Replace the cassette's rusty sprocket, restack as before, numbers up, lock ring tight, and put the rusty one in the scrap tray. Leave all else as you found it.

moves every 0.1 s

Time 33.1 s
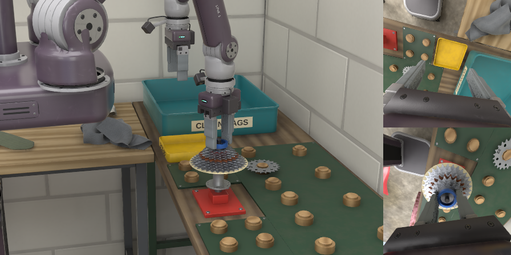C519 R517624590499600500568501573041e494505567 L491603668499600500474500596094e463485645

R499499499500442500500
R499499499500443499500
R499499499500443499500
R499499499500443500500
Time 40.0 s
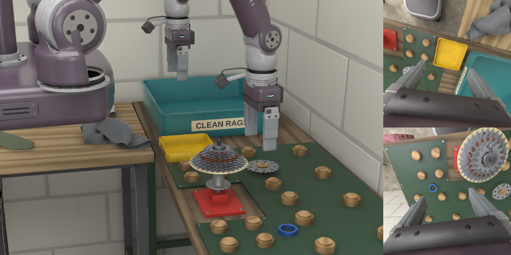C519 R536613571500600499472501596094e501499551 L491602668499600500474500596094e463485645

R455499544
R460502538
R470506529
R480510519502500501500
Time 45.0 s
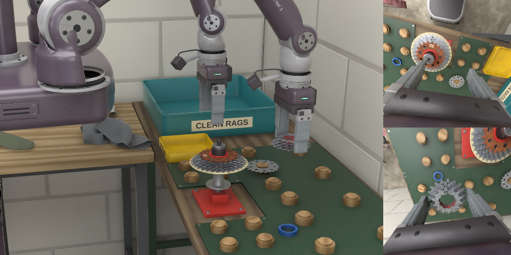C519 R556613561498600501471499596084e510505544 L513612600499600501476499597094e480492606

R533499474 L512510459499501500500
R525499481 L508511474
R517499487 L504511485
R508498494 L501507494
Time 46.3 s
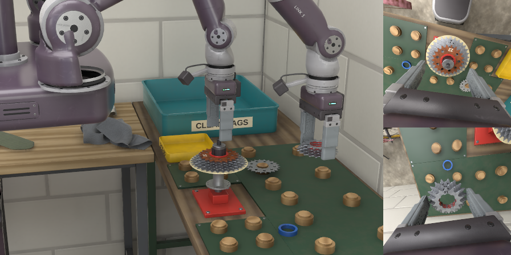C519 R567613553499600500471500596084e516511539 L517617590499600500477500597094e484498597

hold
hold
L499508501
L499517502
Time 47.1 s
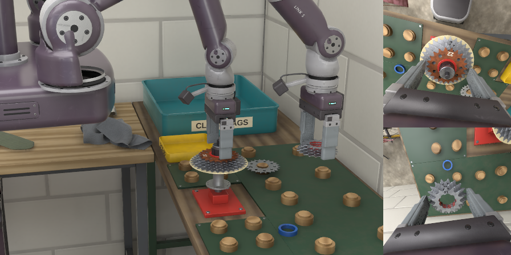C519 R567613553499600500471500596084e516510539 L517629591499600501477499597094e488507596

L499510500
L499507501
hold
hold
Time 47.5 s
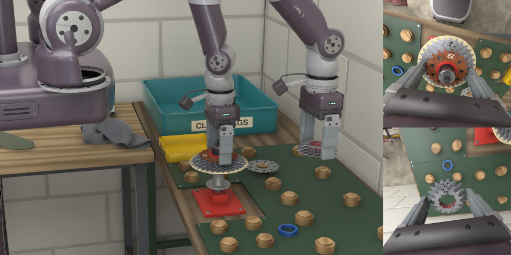C519 R567613553499600500471500596084e516510539 L517631591499600501477499597094e489510596

hold
L499499500500500500486
hold
hold
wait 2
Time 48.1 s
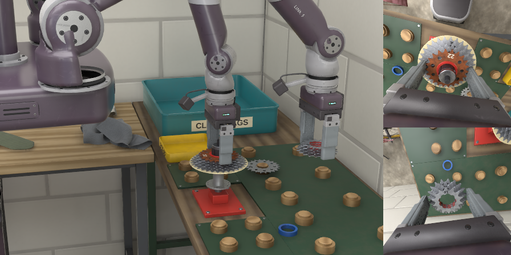C519 R567613553499600500471500596084e516510539 L517631591499600501477499597092e489510596

L498496500
L498493500
L499493500
L499493500
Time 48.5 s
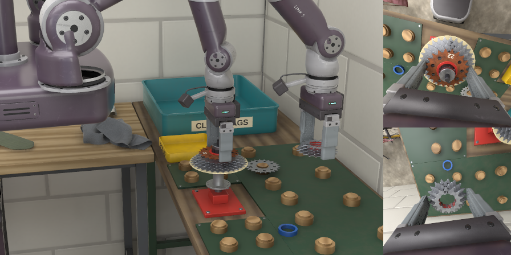C519 R567613553499600500471500596084e516510539 L517630591499600501477499597092e488508596

L499492500
L499492500
L498493500
L499493500
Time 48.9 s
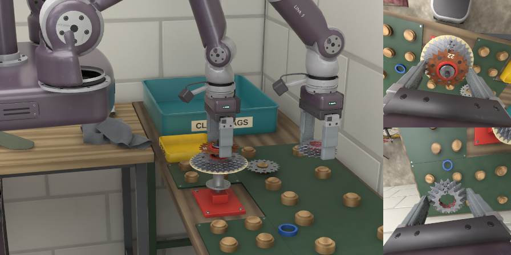C519 R567613553499600500471500596084e516510539 L517627591499600501477499597092e487506596

L499492500
L498493501
L498495501
hold
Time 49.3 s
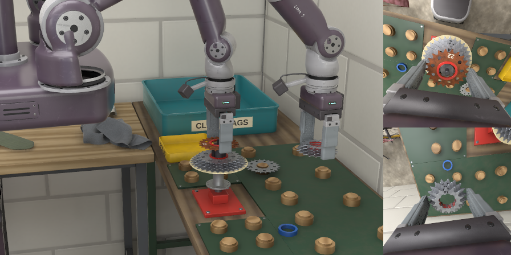C519 R567613553499600500471500596084e516510539 L517624591499600501477499597092e487504597

L499499500
hold
L499498500
L499490500
L498481502
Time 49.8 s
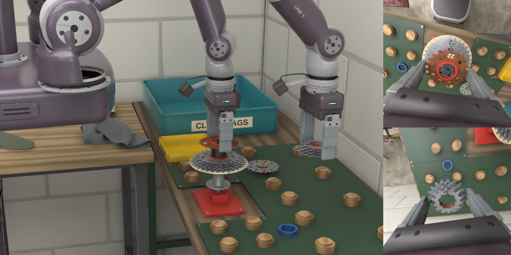C519 R567613553499600500471500596084e516510539 L517623591499600501477499597092e486503597

L496476512
L493476525
L491484538500500500500
L489494547
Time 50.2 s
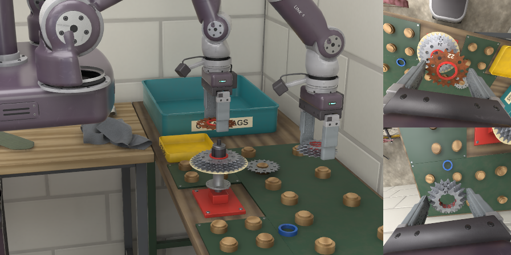C519 R567613553499600500471500596084e516510539 L515614600500600500477500597092e482495604

L488498552
L488499553
L487499551
L487499551
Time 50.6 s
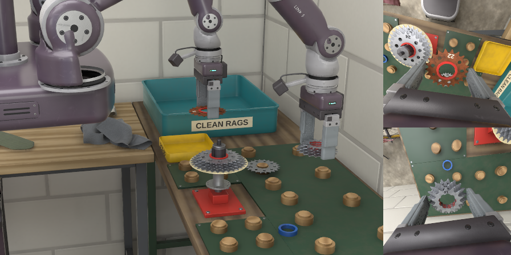C519 R567613554499600500471500596084e516510539 L510613623500600500477500597092e480493619

L487500551
L487501551
L487502551
L487505552
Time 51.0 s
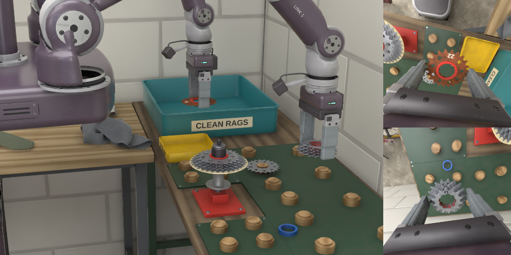C519 R567613553499600500471500596084e516510539 L505614644500600500477500597092e477493633

L487510550
L488514548
L489521545
L490528541
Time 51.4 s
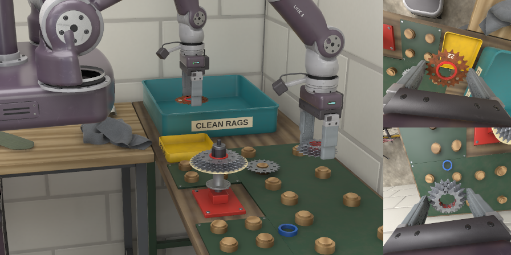C519 R567613554499600500471500596084e516510539 L501621665499600499477500597092e475501648

L491536534
L493541526
L495542516
L497541508501500499500
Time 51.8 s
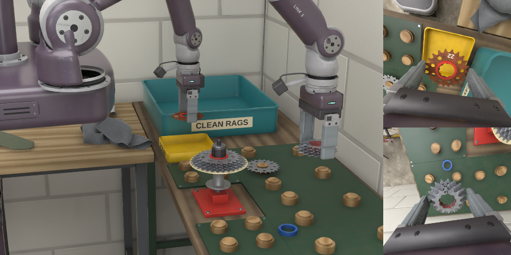C519 R567613554499600500471500596084e516510539 L498638677499600499477500597092e476517658

L498532504
L498521501
L499510499
hold
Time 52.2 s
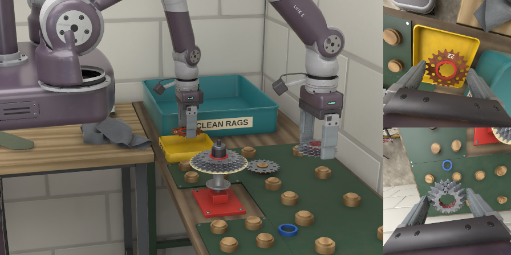C519 R567613554499600500471500596084e516510539 L498648678500600500477500597092e477526660

hold
L499499499
hold
L499499499
hold
L499499498
hold
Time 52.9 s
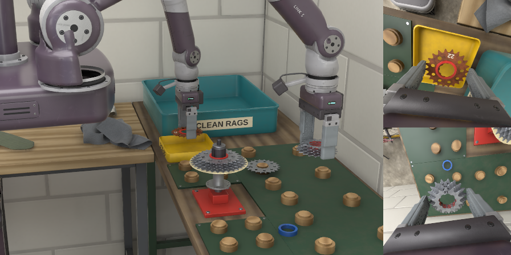C519 R567613554499600500471500596084e516510539 L498648678500600500477500597092e477526660

hold
hold
L500505496
L500512493
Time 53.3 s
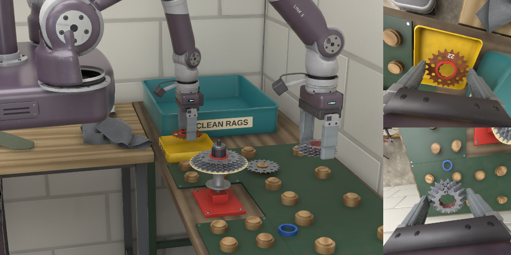C519 R567613554499600500471500596084e516510539 L498650677500600500477500597092e478527660

L500519493
L500522495
L500518497
L499512498
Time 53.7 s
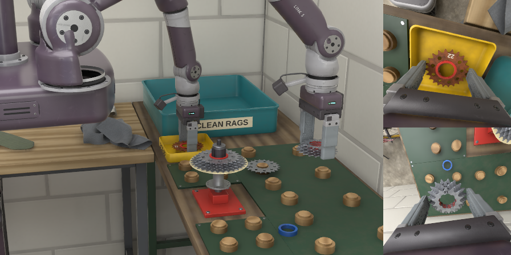C519 R567613554499600500471500596084e516510539 L498659675500600500477500597092e479535659

L499508499
L499505499
hold
L500499500
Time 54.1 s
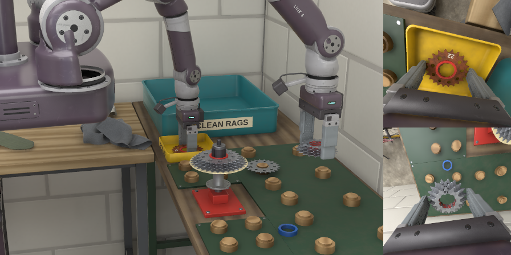C519 R567613554499600500471500596084e516510539 L498661675500600500477500597092e479538659

hold
L499499499
L499499499500500500510
hold
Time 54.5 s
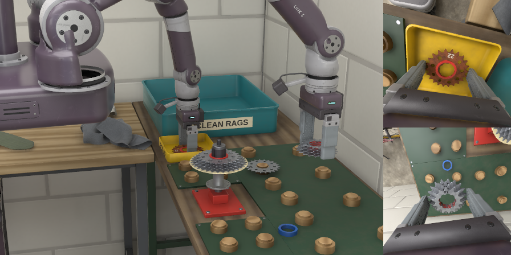C519 R567613554499600500471500596084e516510539 L498661675500600500477500597094e479538659

hold
L499496499
L499491499
L499484499
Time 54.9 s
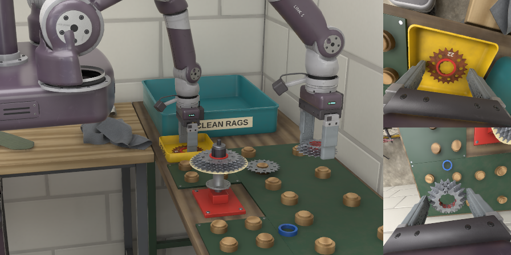C519 R567613554499600500471500596084e516510539 L498659675500600500477500597094e479537659

L499477499
L502466497
L508459492
L523466481
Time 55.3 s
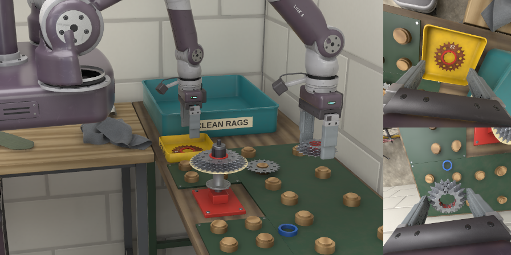C519 R567613554499600500471500596084e516510539 L501644673500600501477499597094e479524657

L537479471
L545488465
L547494463
L547497463
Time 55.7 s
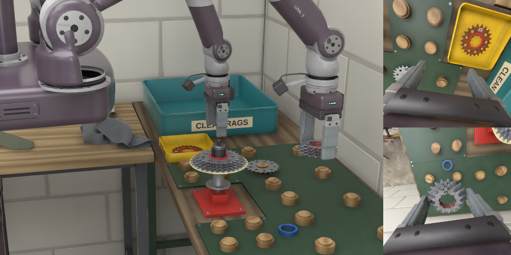C519 R567613554499600500471500596084e516510539 L518640660499600501477499597094e487522644

L546499463
L546501463
L545504464
L540508469
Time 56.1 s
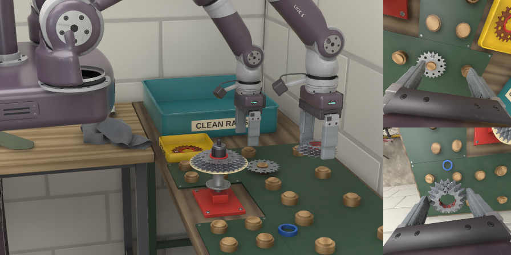C519 R567613553499600500471500596084e516510539 L541641643499600501477499597094e496530632

L533512474
L522514482
L511513490
L503508496
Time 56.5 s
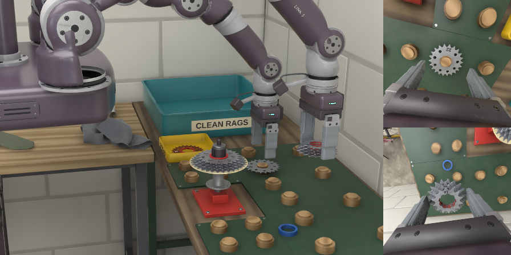C519 R567613553499600500471500596084e516510539 L549647637499600501477499597094e499542626

hold
hold
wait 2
L499499500
L499499501
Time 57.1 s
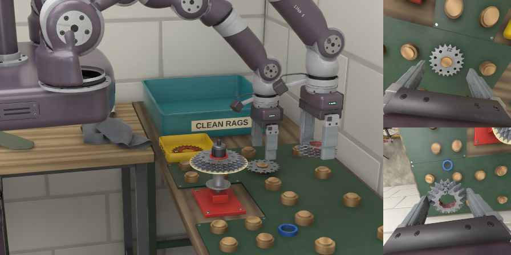C519 R567613553499600500471500596084e516510539 L549647637500600501477499597094e499543626

hold
hold
hold
L498506499
L498514498
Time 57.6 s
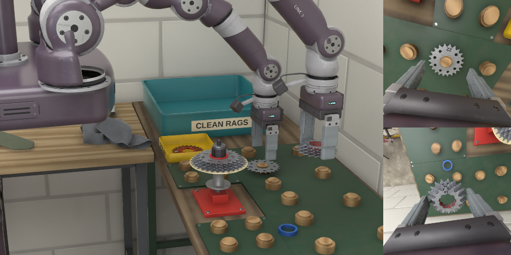C519 R567613553499600500471500596084e516510539 L549649637500600501477499597094e499544626

L498517498
L498515499
L498511499
L498508499
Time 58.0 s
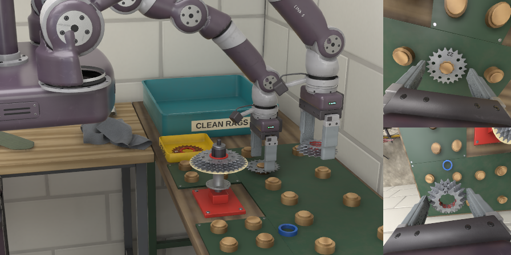C519 R567613553499600500471500596084e516510539 L549656636499600501477499597094e498551626

L499506500
L499504500
L498502500
hold
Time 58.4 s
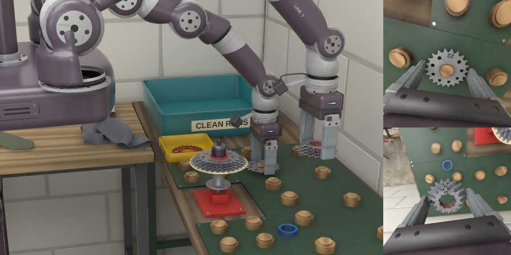C519 R567613553499600500471500596084e516510539 L549658636500600501477499597094e498554626

hold
hold
L499499500500500500486
hold
hold
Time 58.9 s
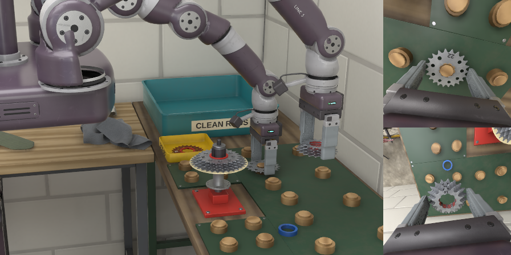C519 R567613553499600500471500596084e516510539 L549658636500600501477499597092e498555626

hold
L498497499
L498493499
L499490500
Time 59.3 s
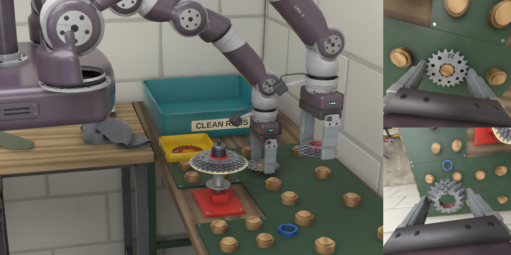C519 R567613553499600500471500596084e516510539 L549657636500600501477499597092e498553626

L499490500
L498486500
L499480500
L498470499
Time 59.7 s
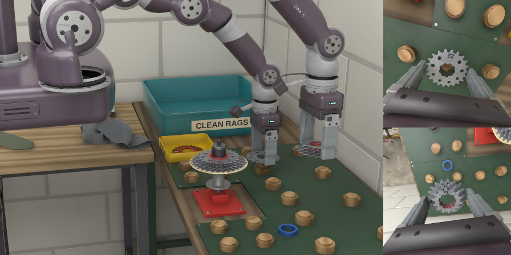C519 R567613553499600500471500596084e516510539 L549650636500600501477499597092e498546626

L497458498
L495447495
L491442489
L485445480
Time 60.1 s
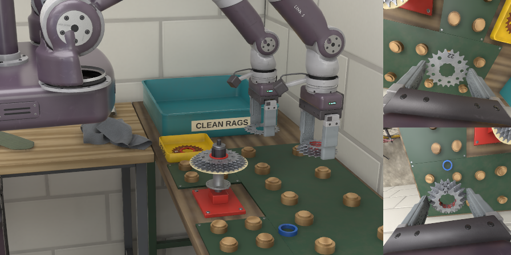C519 R567613554499600500471500596084e516510539 L547627633501600501477499597092e497524624

L478452471
L472463461
L467477454
L464488450
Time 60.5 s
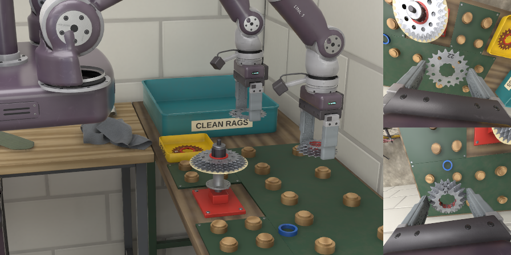C519 R567613553499600500471500596084e516510539 L534614615501600501477499597092e490504614

L463496449
L465500452
L469502457
L475507466
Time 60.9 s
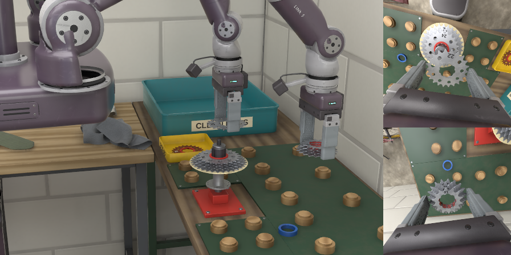C519 R567613553499600500471500596084e516510539 L520614596500600502477499597092e484498602

L482515477499500501500
L490520487
L496520495
L498515500
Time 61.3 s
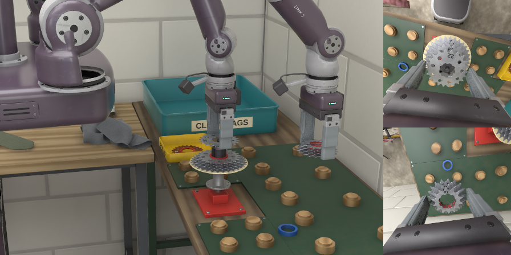C519 R567613553499600500471500596084e516511539 L517623591499600501477499597092e485503597

L498506501
hold
hold
L499499500
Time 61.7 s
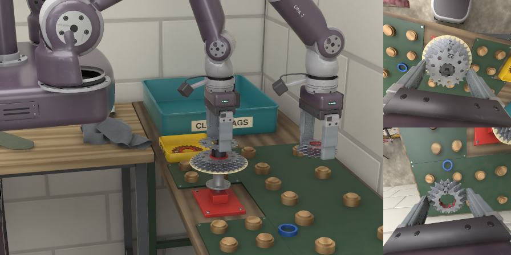C519 R567613553499600500471500596084e516510539 L517624591499600501477499597092e486504597

L500500500
L499503500
L499504500
L499504500
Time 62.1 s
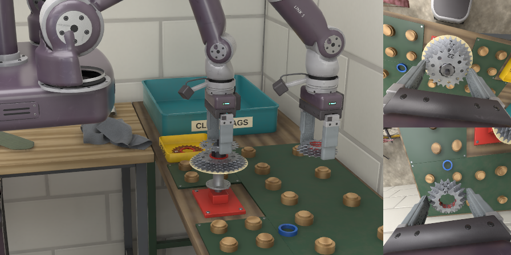C519 R567613553499600500471500596084e516510539 L517625591499600501477499597092e486505597

L498503500
hold
hold
L499499500
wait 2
L499500501
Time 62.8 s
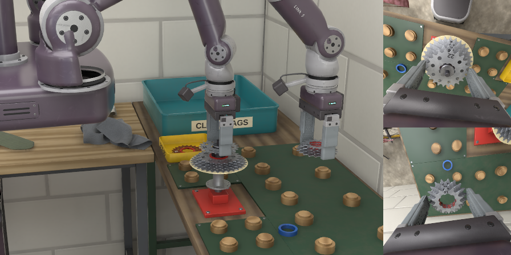C519 R567613553499600500471500596084e516510539 L517626591499600501477499597092e487506597

L499501501
L499501500
L499501500
hold
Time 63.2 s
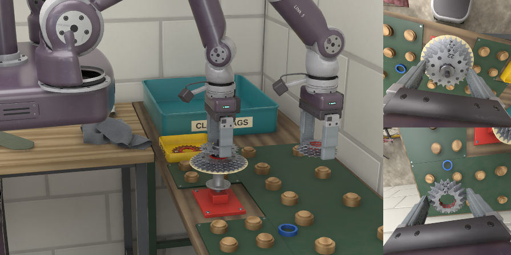C519 R567613553499600500471500596084e516510539 L517627591499600501477499597092e487507597

hold
hold
Re501502500 L499500500e504500499
L499502500
L499503500
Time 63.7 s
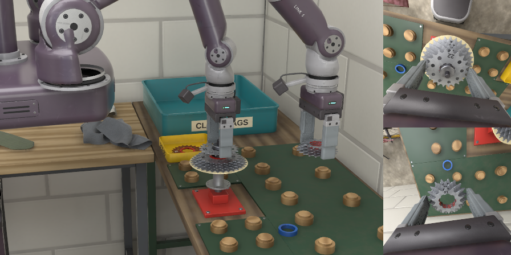C519 R567613553499600500471500596084e516511539 L517628591499600501477499597092e488507596

L499504500
L499504500
L499504500
L499503500
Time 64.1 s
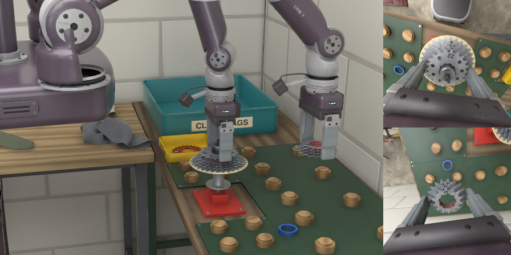C519 R567613553499600500471500596084e516511539 L517630591499600501477499597092e489509596

L499503500
L499503500
hold
hold
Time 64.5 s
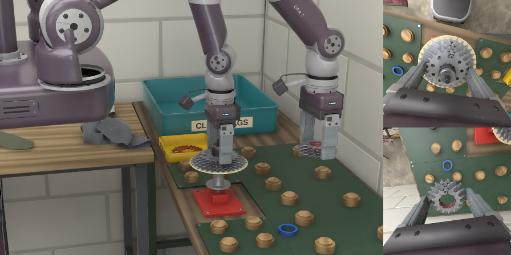C519 R567613553499600500471500596084e516511539 L517631591499600501477499597092e489510596

hold
L498499500500500500510
hold
L499497500
L499494501
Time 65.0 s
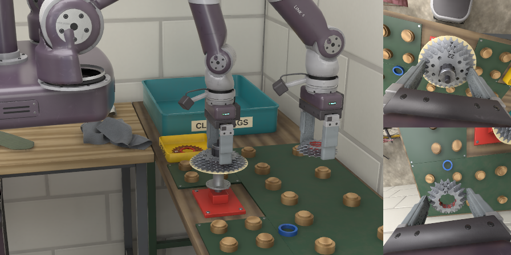C519 R567613553499600500471500596084e516511539 L517631591499600501477499597094e489509596

L498487501
L498478500
L498470502
L497465507
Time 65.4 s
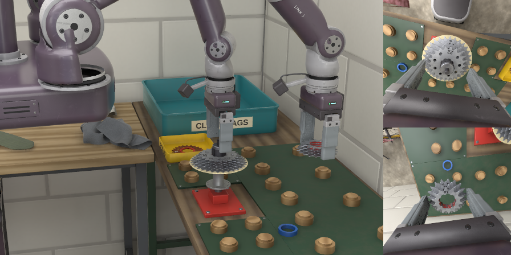C519 R567613553499600500471500596084e516511539 L517622591500600501477499597094e486502597

L495470521
L491482539
L487492553500500500500
L486497560
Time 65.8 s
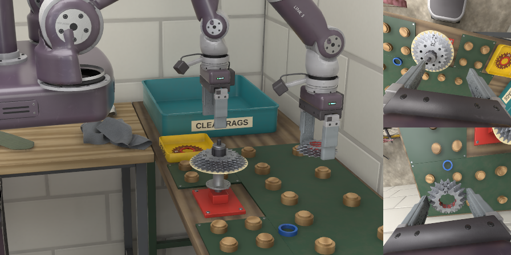C519 R567613553499600500471500596084e516511539 L514614603500600500477500597094e481494608

L485499562
L485500562
L485500562
L485502562
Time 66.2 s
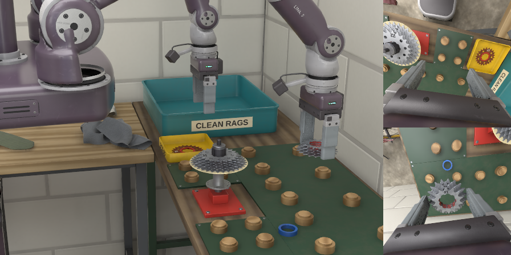C519 R567613553499600500471500596084e516511539 L508613633500600499477501597094e478493625

L485506561
L485510560
L486518558502500500464
L487527554
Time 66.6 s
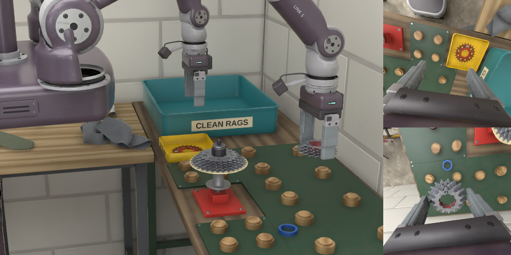C519 R567613554499600500471500596084e516511539 L502618658500600499477501597077e476498643

L488538546
L490547535
L493552524
L496551512
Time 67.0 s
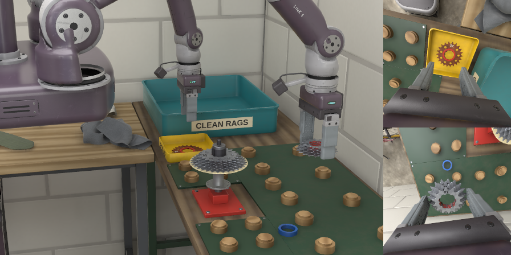C519 R567613554499600500471500596084e516510539 L499638674499600499477501597058e477516656

L497542504
L498530501
L499517499
L499507499
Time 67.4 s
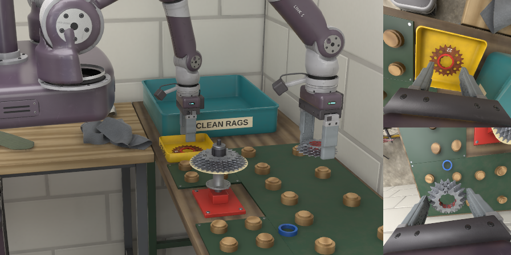C519 R567613554499600500471500596084e516510539 L498652675499600500477500597058e479529659

hold
hold
hold
L499508498500500500494
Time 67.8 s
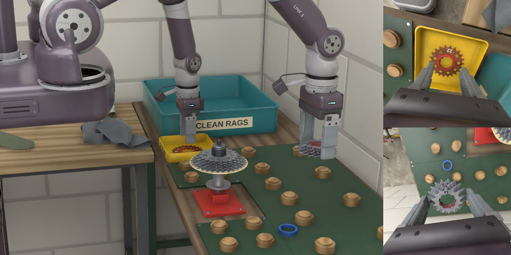C519 R567613554499600500471500596084e516511539 L498653676500600500477499597058e479530659

L499516497
L499517497
L499514498
L499509498
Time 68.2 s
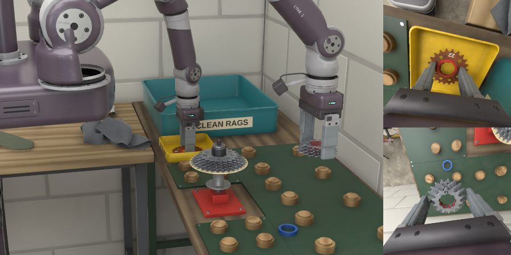C519 R567613554499600500471500596084e516510539 L498660675499600500477500597052e479537659

L499504499
L499502499
L499500500500500499493
hold
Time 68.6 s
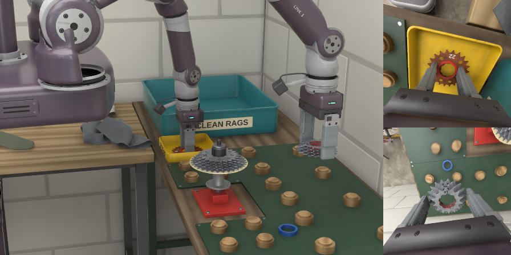C519 R567613554499600500471500596084e516510539 L498661675500600500477500597045e479538659

L499499499500500500493
hold
hold
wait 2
L500494500
